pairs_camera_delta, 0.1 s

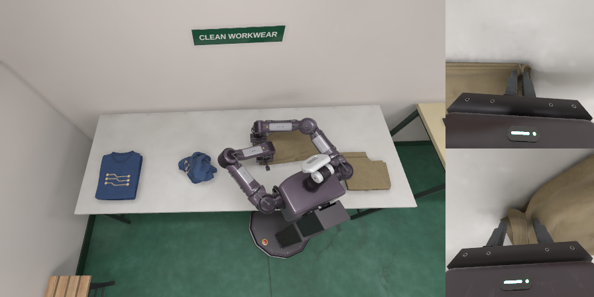R 258 -27 1705, 11 51 85, 99 -7 -8, 53. L 283 94 1644, 4 32 94, -100 4 3, 8. Base. Camera 1554, -4 -44 -90

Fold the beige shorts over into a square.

R: position x=+1 y=+2 z=+2 | L: position x=+0 y=+0 z=+0 rotation rx=-0.1 ry=-0.1 rz=+0.1 grip=-4 | base forward=+0 left=+0 turn_left=+0.0
